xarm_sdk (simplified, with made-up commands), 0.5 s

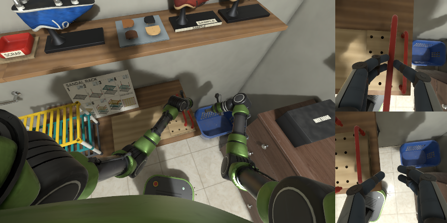R 609 -200 164, 39 17 -91, 40 -92 0, 28, tips 0 -23 146, 12 22 146, -12 22 147. L 609 -5 161, 39 16 -91, 38 -93 0, 8, tips 0 12 144, 12 -12 146, -12 -13 146. Base. Camera 94 16 985, 49 7 -87, 15 -99 0
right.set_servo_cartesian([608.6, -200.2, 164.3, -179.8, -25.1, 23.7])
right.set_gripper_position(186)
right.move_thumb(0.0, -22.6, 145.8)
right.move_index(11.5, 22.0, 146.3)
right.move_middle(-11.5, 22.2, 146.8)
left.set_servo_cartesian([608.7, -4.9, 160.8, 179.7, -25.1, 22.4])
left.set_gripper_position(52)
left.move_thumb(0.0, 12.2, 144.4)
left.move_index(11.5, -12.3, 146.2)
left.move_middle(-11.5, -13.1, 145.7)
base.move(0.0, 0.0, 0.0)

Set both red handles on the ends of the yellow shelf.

right.set_servo_cartesian([614.6, -121.5, 153.4, -180.0, -25.1, 24.2])
right.set_gripper_position(189)
right.move_thumb(0.0, -22.9, 145.9)
right.move_index(11.5, 21.7, 147.1)
right.move_middle(-11.5, 22.4, 147.0)
left.set_servo_cartesian([600.6, 41.2, 280.7, 179.9, -24.7, 15.7])
left.set_gripper_position(0)
left.move_thumb(0.0, 0.4, 139.0)
left.move_index(11.5, -1.5, 142.2)
left.move_middle(-11.5, -3.4, 142.1)
base.move(0.1, 0.0, 0.0)
